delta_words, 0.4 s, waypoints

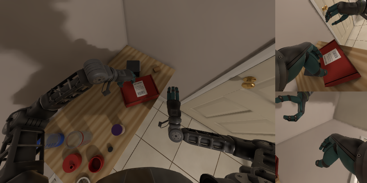R 190 486 195, 19 21 96, -31 -91 26, 42, tips 14 18 124, 21 75 125, 4 75 125, -12 75 122. L -63 487 248, -4 99 10, -91 1 -42, 50, tips 15 -15 125, 21 -80 126, 4 -80 125, -13 -80 122. Base. Camera 1521, 0 93 38, 100 0 0

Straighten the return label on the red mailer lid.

R right 0 open 1t500500500i500500500m500500500r500500500 L left 28 up 28 away 7 ccw 3 open 10t500505500i500495500m500495500r500495500 B500500500
